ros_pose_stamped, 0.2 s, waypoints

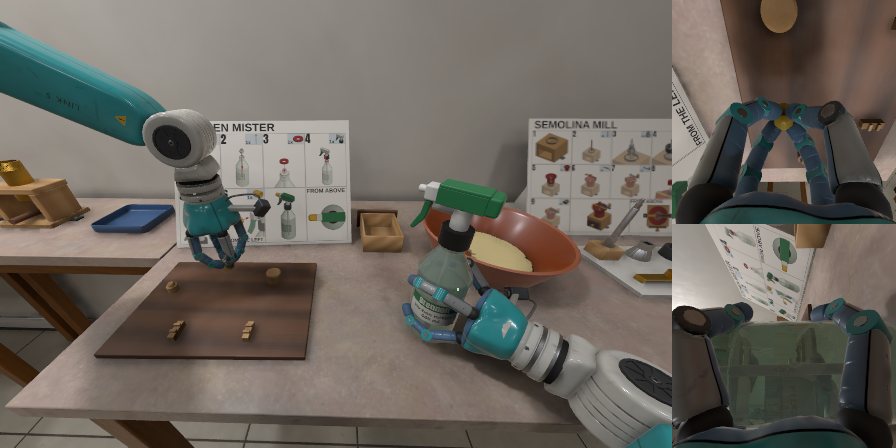R 440 29 69, 35 94 -2, -67 24 -70, 69, tips 0 -43 120, 39 0 121, 0 40 120, -41 0 120. L 358 362 61, 1 -2 -100, -36 -93 2, 10, tips 0 11 122, 12 0 122, 0 -12 122, -11 0 122. Base. Head 26 31. Camera 157 39 331, 77 37 -52, 44 -90 0
right_pose: {position: {x: 0.4401, y: 0.0292, z: 0.0687}, orientation: {x: -0.599, y: 0.390, z: 0.151, w: 0.682}}
right_gripper: {position: 0.0693}
right_thumb: {thumb_x: 0.0000, thumb_y: -0.0429, thumb_z: 0.1199}
right_index: {index_x: 0.0388, index_y: 0.0000, index_z: 0.1205}
right_middle: {middle_x: 0.0000, middle_y: 0.0399, middle_z: 0.1203}
right_ring: {ring_x: -0.0407, ring_y: 0.0000, ring_z: 0.1200}
left_pose: {position: {x: 0.3579, y: 0.3619, z: 0.0606}, orientation: {x: 0.983, y: -0.181, z: 0.006, w: 0.010}}
left_gripper: {position: 0.0097}
left_thumb: {thumb_x: 0.0000, thumb_y: 0.0112, thumb_z: 0.1216}
left_index: {index_x: 0.0117, index_y: 0.0000, index_z: 0.1220}
left_middle: {middle_x: 0.0000, middle_y: -0.0119, middle_z: 0.1222}
left_ring: {ring_x: -0.0115, ring_y: 0.0000, ring_z: 0.1221}
base: {forward: 0.0000, left: 0.0000, turn_left: 0.000}
head: {pan: 0.453, tilt: 0.541}

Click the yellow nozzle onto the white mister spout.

right_pose: {position: {x: 0.4401, y: 0.0292, z: 0.0686}, orientation: {x: -0.601, y: 0.391, z: 0.151, w: 0.681}}
right_gripper: {position: 0.0546}
right_thumb: {thumb_x: 0.0000, thumb_y: -0.0100, thumb_z: 0.1091}
right_index: {index_x: -0.0002, index_y: 0.0045, index_z: 0.1065}
right_middle: {middle_x: -0.0100, middle_y: -0.0071, middle_z: 0.0983}
right_ring: {ring_x: 0.0073, ring_y: 0.0040, ring_z: 0.0990}
left_pose: {position: {x: 0.3636, y: 0.3487, z: 0.1141}, orientation: {x: 0.973, y: -0.213, z: -0.001, w: 0.091}}
left_gripper: {position: 0.0000}
left_thumb: {thumb_x: 0.0000, thumb_y: -0.0172, thumb_z: 0.0981}
left_index: {index_x: -0.0270, index_y: 0.0000, index_z: 0.0834}
left_middle: {middle_x: 0.0000, middle_y: 0.0272, middle_z: 0.0832}
left_ring: {ring_x: 0.0272, ring_y: 0.0000, ring_z: 0.0825}
base: {forward: -0.0002, left: 0.0000, turn_left: 0.000}
head: {pan: 0.450, tilt: 0.541}
